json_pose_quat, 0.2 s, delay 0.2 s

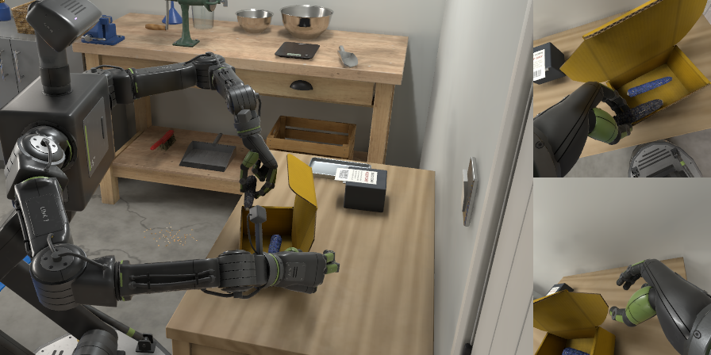R 614 -301 159, 18 89 -42, 98 -20 -1, 40, tips 15 19 124, 24 74 125, 6 74 125, -9 40 66, -22 39 59. L 470 7 132, -35 -32 -88, -94 4 35, 19, tips 15 -30 124, 24 -64 126, 7 -64 125, -10 -42 56, -22 -42 51. Base. Camera 552 -1324 871, -3 88 -47, 100 5 3
{"right": {"position": [0.614, -0.301, 0.159], "rotation": [0.342, -0.656, -0.530, -0.415], "gripper": 0.040, "thumb": [0.015, 0.019, 0.124], "index": [0.024, 0.074, 0.125], "middle": [0.006, 0.074, 0.125], "ring": [-0.009, 0.040, 0.066], "little": [-0.022, 0.039, 0.059]}, "left": {"position": [0.470, 0.007, 0.132], "rotation": [0.243, 0.693, -0.678, -0.011], "gripper": 0.019, "thumb": [0.015, -0.030, 0.124], "index": [0.024, -0.064, 0.126], "middle": [0.007, -0.064, 0.125], "ring": [-0.010, -0.042, 0.056], "little": [-0.022, -0.042, 0.051]}, "base": [0.000, 0.000, 0.000]}

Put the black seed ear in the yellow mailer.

{"right": {"position": [0.614, -0.301, 0.160], "rotation": [0.342, -0.656, -0.531, -0.414], "thumb": [0.015, 0.020, 0.124], "index": [0.024, 0.073, 0.125], "middle": [0.006, 0.073, 0.125], "ring": [-0.010, 0.040, 0.066], "little": [-0.021, 0.039, 0.059]}, "left": {"position": [0.488, -0.086, 0.100], "rotation": [0.243, 0.695, -0.677, -0.008], "gripper": 0.004, "thumb": [0.019, -0.049, 0.118], "index": [0.023, -0.054, 0.123], "middle": [0.006, -0.056, 0.122], "ring": [-0.010, -0.043, 0.056], "little": [-0.021, -0.041, 0.052]}}
